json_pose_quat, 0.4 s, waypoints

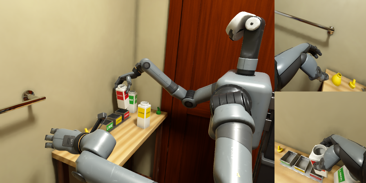R 698 -78 189, -5 46 -89, 99 10 0, 53, tips 17 11 124, 27 81 124, 6 81 125, -16 81 121. L 549 445 158, 65 -56 -52, -72 -66 -19, 69, tips 17 -4 124, 27 -89 125, 6 -90 125, -16 -91 121. Base. Camera 18 837 521, 51 -82 -28, -84 -54 4
{"right": {"position": [0.698, -0.078, 0.189], "rotation": [0.175, -0.651, -0.722, -0.158], "gripper": 0.053, "thumb": [0.017, 0.011, 0.124], "index": [0.027, 0.081, 0.124], "middle": [0.006, 0.081, 0.125], "ring": [-0.016, 0.081, 0.121]}, "left": {"position": [0.549, 0.445, 0.158], "rotation": [0.118, 0.777, -0.393, 0.478], "gripper": 0.069, "thumb": [0.017, -0.004, 0.124], "index": [0.027, -0.089, 0.125], "middle": [0.006, -0.090, 0.125], "ring": [-0.016, -0.091, 0.121]}, "base": [0.000, 0.000, 0.000]}

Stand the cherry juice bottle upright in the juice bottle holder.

{"right": {"position": [0.699, -0.083, 0.187], "rotation": [0.255, -0.629, -0.698, -0.227], "gripper": 0.038, "thumb": [0.018, 0.030, 0.122], "index": [0.026, 0.071, 0.123], "middle": [0.006, 0.074, 0.124], "ring": [-0.016, 0.079, 0.121]}, "left": {"gripper": 0.070, "index": [0.028, -0.090, 0.125]}}
